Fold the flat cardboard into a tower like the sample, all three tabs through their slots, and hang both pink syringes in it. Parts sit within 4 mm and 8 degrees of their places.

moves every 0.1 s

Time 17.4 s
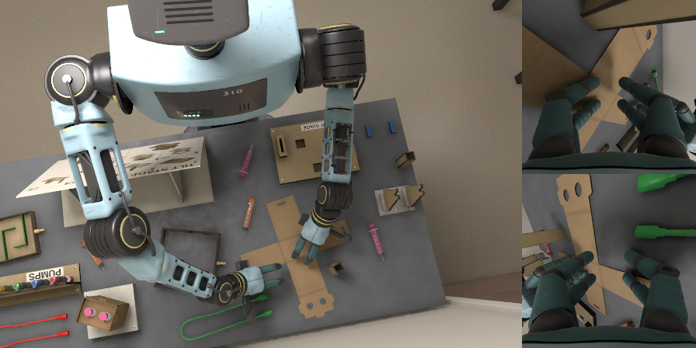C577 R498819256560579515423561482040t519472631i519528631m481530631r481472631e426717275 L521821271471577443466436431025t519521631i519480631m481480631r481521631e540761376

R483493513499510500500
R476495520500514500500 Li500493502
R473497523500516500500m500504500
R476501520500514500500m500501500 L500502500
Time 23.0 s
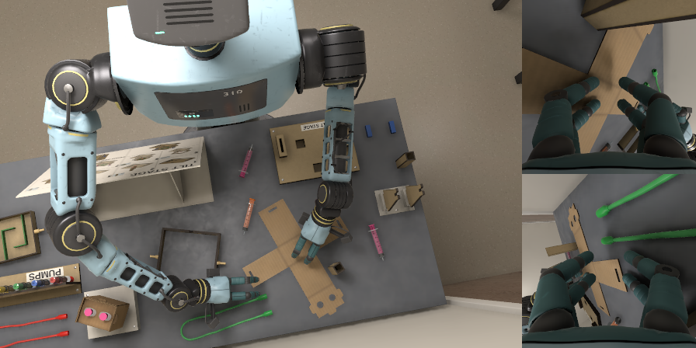C577 R483819248578562505438579496040t519472631i519528631m481528631r481472631e400730279 L521821271471577443465436432025t519521631i519479631m481479631r481521631e540760377

R500503501
hold
Ri500503500m500502501
hold
Rm500503501
Ri500504501m500504501 Lm500492503
Ri500505501
Rm500505501 Li500495502
R500500501i500505501m500505501 Lm500491502
R501498501i500506501
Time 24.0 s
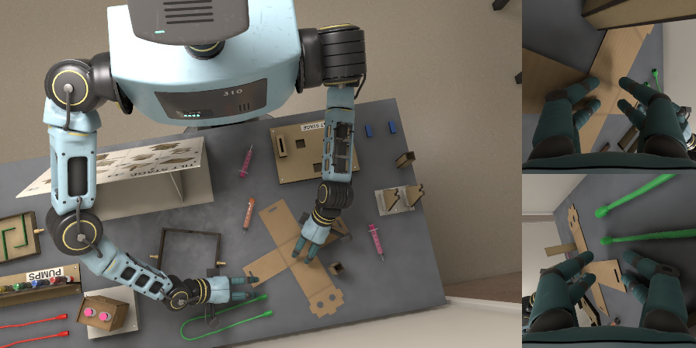C577 R483820248578562505438578496038t519472631i519526631m481526631r481472631e400730279 L521820271471577443465436432025t519521631i519479631m481480632r481521631e541760377

R503497502500499500500m500506501 L498504500i500495501
R505496504
R507497505
R508498506 L497504500m500490502
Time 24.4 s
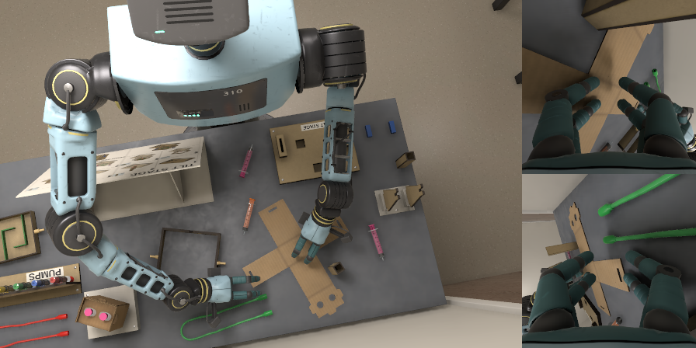C577 R484819248578562505438578496042t519472631i519530631m481530632r481472631e400729279 L521821271471577443465436432025t519521631i519480631m481480631r481521631e540760377

R507497505 Li500494501
R505494503i500501500m500501500
R505488503500500501500i500498500m500499500
R505482503500500502500i500497500m500496500 Lm500489502
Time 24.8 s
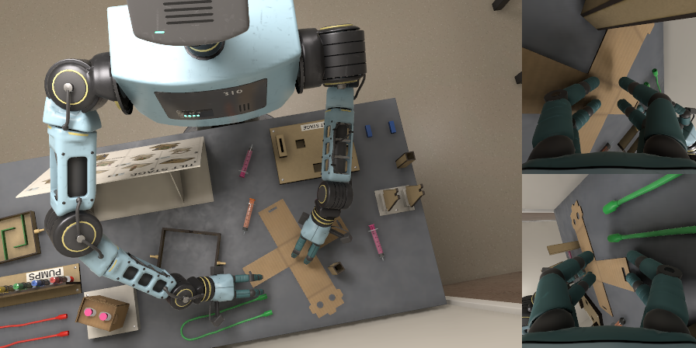C577 R486817249578562505438578495043t519472631i519531632m481534632r481472631e400728278 L520821271471577443465436432025t519521631i519479631m481480631r481521631e540761377

R508474505500500503500
R511468507500500503500m500492499
R514465508500500503500m500491499 L498504500
R514466508500500503500m500489499 Lm500489502
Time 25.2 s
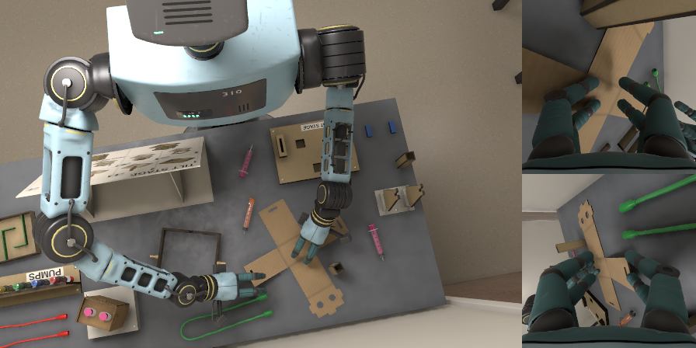C577 R488809250576565505435576495041t519472631i519529632m481534631r481472631e399719275 L520821271471577443464436432025t519521631i519479631m481480631r481521631e540760377

R508475505m500489499
R498487500m500490499
R488506494501501498500
R480524491501500496500 Li500494502m500488502
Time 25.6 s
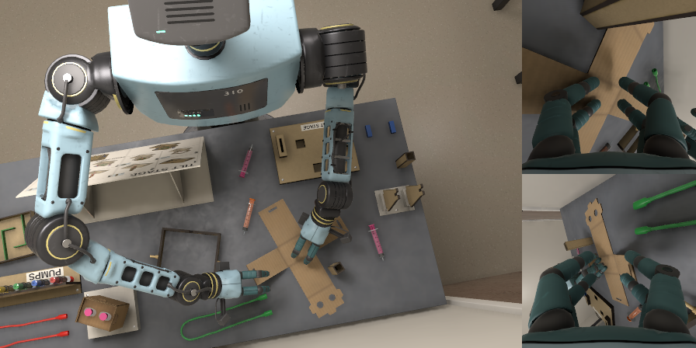C577 R489803251574567505434575495041t519472631i519529632m481524631r481472631e399713273 L520821271471577443465436432025t519521631i519480631m481480631r481521631e540761377

R480536491501500495500m500502500
R483539493500500495500m500505500
R491534498 Lm500488502
R500526502
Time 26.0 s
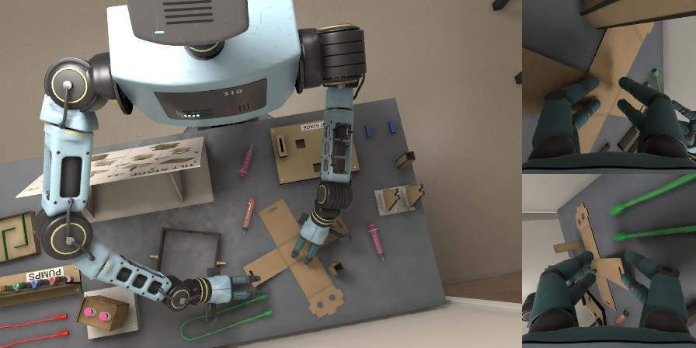C577 R484814249578563505438578495041t519472631i519529632m481526630r481472631e398725278 L520821271471577443465436432025t519521631i519479631m481480631r481521631e540761377

R510513507e511511503
R518500511e510498497
R521483514500500502500e507482490
R522468515500500504500
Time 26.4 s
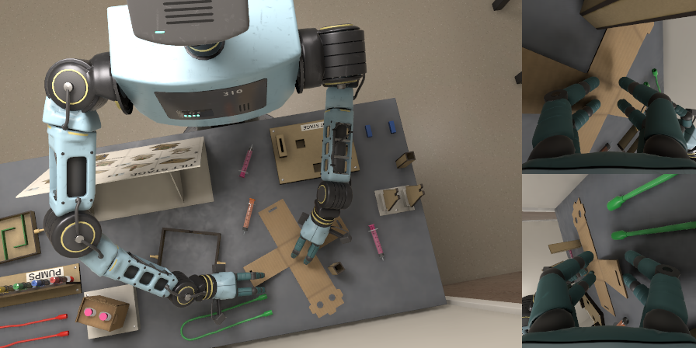C577 R488816251578562505438578495041t519472631i519529632m481528630r481472631e400727278 L520821271471577443465436432025t519521631i519479631m481480631r481521631e540761377

R524458517500500506500
R528456519500500507500 Lm500487502
R533460522500500507500m500500501
R537466523500500507500
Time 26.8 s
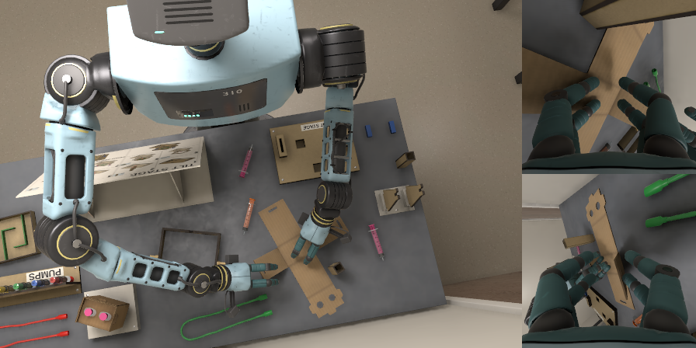C577 R496803257574567505433574495041t519472631i519529632m481529631r481472631e404713272 L520821271471577443465436432025t519521631i519479631m481479631r481521631e540761377

R535471522500500506500
R530474518500500505500 Lm500487503
R516476508500500506500 Li500493502
R500478497499500508500m500498500
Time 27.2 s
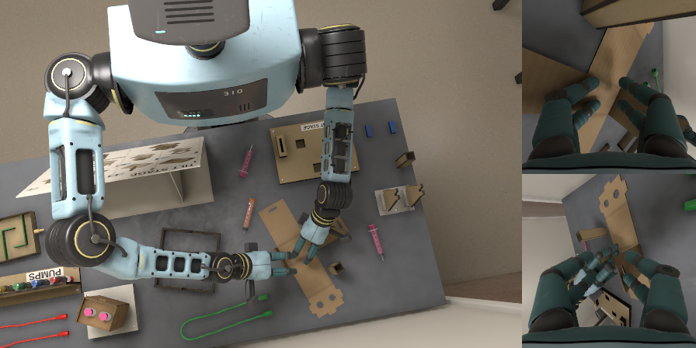C577 R506796262570571504429570495041t519472631i519529632m481529631r481472631e415701270 L520821271471577443465436432025t519521631i519479631m481479631r481521631e540761377

R486485487499500510500
R478492480499500511500
R480498483
R487500488500500505500
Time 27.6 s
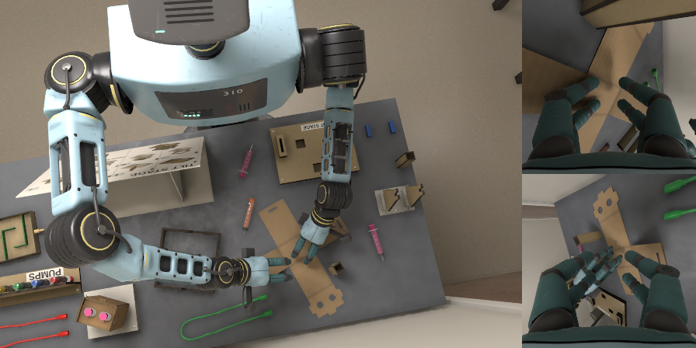C577 R501791258562579504422562495041t519472631i519529632m481528631r481472631e420690271 L520820271471577443465436432025t519521631i519479631m481479631r481521631e540761377

hold
Rm500500499
hold
hold
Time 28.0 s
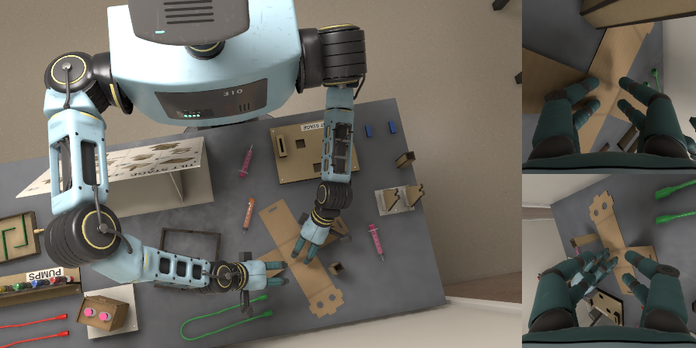C577 R500792256560580504420560495041t519472631i519529632m481528631r481472631e420690271 L520820271471577443465436432025t519521631i519479631m481479631r481521631e540761377

Rm500501500 Li500493502
hold
hold
R499500500
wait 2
R498507502500501501500 L500497500
R496514503500503501500 L501488499m500486503
R493524505500504501500 L504472499499502501500e510497503
